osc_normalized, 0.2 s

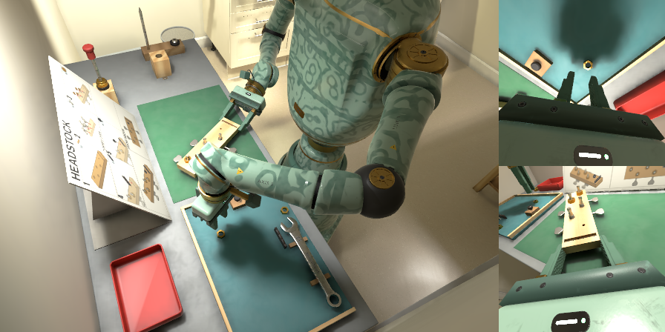R 354 -64 25, 79 50 -34, 53 -84 0, 63. L 526 254 66, -1 0 -100, 85 53 -1, 28. Base. Camera 642 603 751, -29 -54 -79, -90 42 5

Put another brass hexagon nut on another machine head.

[0.000, 0.000, 0.000, 0.000, 0.000, 0.000, 0.04, 0.015, 0.073, -0.010, -0.001, -0.001, 0.263, 0.48, 0.000, 0.000, 0.000]
